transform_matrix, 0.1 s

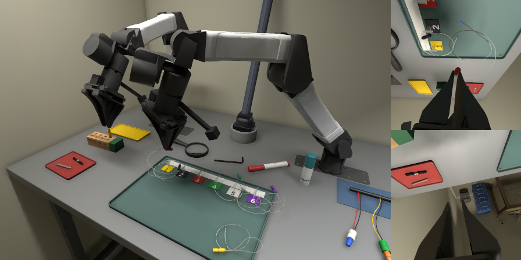R 361 -309 140, 62 -1 -78, 3 100 1, 19. L 362 -89 126, -1 -41 -91, 98 -18 7, 7. Camera 751 217 422, -77 -44 -46, -49 87 -1
right matrix: -0.782 0.028 0.622 0.361 0.026 1.000 -0.012 -0.309 -0.622 0.007 -0.783 0.140; gripper: 0.019
left matrix: 0.187 0.982 -0.010 0.362 0.896 -0.175 -0.408 -0.089 -0.403 0.067 -0.913 0.126; gripper: 0.007

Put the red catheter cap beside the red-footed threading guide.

right matrix: -0.783 0.030 0.621 0.361 0.028 1.000 -0.013 -0.309 -0.622 0.007 -0.783 0.140
left matrix: 0.416 0.891 -0.182 0.340 0.781 -0.452 -0.431 -0.070 -0.466 0.037 -0.884 0.125; gripper: 0.003
